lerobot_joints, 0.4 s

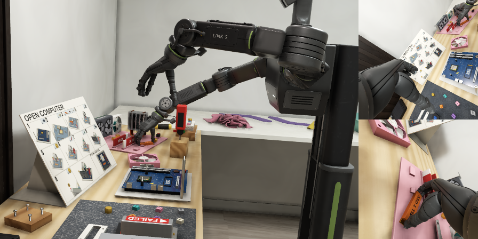R joints 60 50 -89 53 116 -27 -61, 611 -398 23, 13 -16 -98, 78 63 0, 66, tips 12 -4 105, 19 75 105, 4 75 105, -8 33 51, -18 33 46. L joints 132 74 -123 113 99 -56 7, 494 294 351, 0 0 -100, -87 50 0, 81, tips 13 10 103, 18 -89 104, 3 -90 105, -11 -90 102, -24 -88 86. Torso joints 748. Base. Camera 396 1416 513, 3 -98 -20, -100 -5 6
{"right_j1.pos": 60.3, "right_j2.pos": 50.0, "right_j3.pos": -88.7, "right_j4.pos": 52.9, "right_j5.pos": 116.1, "right_j6.pos": -27.1, "right_j7.pos": -61.5, "right_grip.pos": 82, "right_thumb_x.pos": 11.9, "right_thumb_y.pos": -3.9, "right_thumb_z.pos": 104.9, "right_index_x.pos": 19.3, "right_index_y.pos": 75.2, "right_index_z.pos": 105.2, "right_middle_x.pos": 4.1, "right_middle_y.pos": 75.3, "right_middle_z.pos": 105.1, "right_ring_x.pos": -7.9, "right_ring_y.pos": 33.3, "right_ring_z.pos": 50.8, "right_little_x.pos": -17.9, "right_little_y.pos": 33.3, "right_little_z.pos": 45.6, "left_j1.pos": 131.6, "left_j2.pos": 74.4, "left_j3.pos": -122.8, "left_j4.pos": 112.7, "left_j5.pos": 98.5, "left_j6.pos": -56.0, "left_j7.pos": 6.5, "left_grip.pos": 100, "left_thumb_x.pos": 12.7, "left_thumb_y.pos": 10.4, "left_thumb_z.pos": 103.3, "left_index_x.pos": 17.7, "left_index_y.pos": -89.1, "left_index_z.pos": 104.2, "left_middle_x.pos": 3.3, "left_middle_y.pos": -89.6, "left_middle_z.pos": 105.2, "left_ring_x.pos": -10.5, "left_ring_y.pos": -90.1, "left_ring_z.pos": 102.1, "left_little_x.pos": -23.7, "left_little_y.pos": -87.9, "left_little_z.pos": 85.7, "t1.pos": 747.6, "forward.pos": 0.0, "left.pos": 0.0, "turn_left.pos": 0.0}

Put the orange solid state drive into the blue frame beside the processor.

{"right_j1.pos": 61.9, "right_j2.pos": 51.6, "right_j3.pos": -89.8, "right_j4.pos": 55.7, "right_j5.pos": 114.4, "right_j6.pos": -27.2, "right_j7.pos": -58.7, "right_grip.pos": 64, "right_thumb_x.pos": 16.0, "right_thumb_y.pos": 54.7, "right_thumb_z.pos": 92.9, "right_index_x.pos": 17.6, "right_index_y.pos": 44.3, "right_index_z.pos": 100.2, "right_middle_x.pos": 4.1, "right_middle_y.pos": 45.6, "right_middle_z.pos": 96.2, "right_ring_x.pos": -7.9, "right_ring_y.pos": 34.3, "right_ring_z.pos": 47.7, "right_little_x.pos": -18.0, "right_little_y.pos": 35.1, "right_little_z.pos": 42.6, "left_j1.pos": 131.7, "left_j2.pos": 74.5, "left_j3.pos": -122.8, "left_j4.pos": 112.7, "left_j5.pos": 98.5, "left_j6.pos": -56.1, "left_j7.pos": 6.5, "left_grip.pos": 100, "left_thumb_x.pos": 12.7, "left_thumb_y.pos": 10.4, "left_thumb_z.pos": 103.3, "left_index_x.pos": 17.7, "left_index_y.pos": -89.1, "left_index_z.pos": 104.2, "left_middle_x.pos": 3.3, "left_middle_y.pos": -89.6, "left_middle_z.pos": 105.2, "left_ring_x.pos": -10.5, "left_ring_y.pos": -90.1, "left_ring_z.pos": 102.1, "left_little_x.pos": -23.7, "left_little_y.pos": -87.9, "left_little_z.pos": 85.7, "t1.pos": 747.6, "forward.pos": 0.1, "left.pos": -0.2, "turn_left.pos": 0.0}
